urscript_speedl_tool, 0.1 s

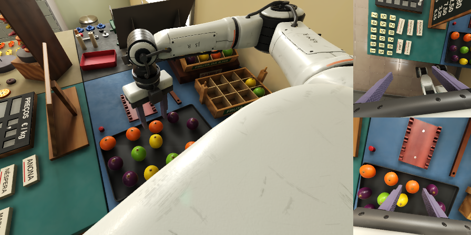R -76 446 339, 0 100 0, 82 0 57, 65. L -381 235 -23, 0 100 0, 74 0 67, 128. Base. Head -42 52. Camera 515, 0 79 62, 100 0 0

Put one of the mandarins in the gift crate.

speedl(in_tool([0.000, 0.000, 0.039, 0.00, 0.00, 0.00]), a=5) # right
rq_move(133) # right
speedl(in_tool([0.000, 0.000, 0.000, 0.00, 0.00, 0.00]), a=5) # left
rq_move(0) # left
set_base([0.000, 0.000, 0.00])
set_head([0.00, 0.00])
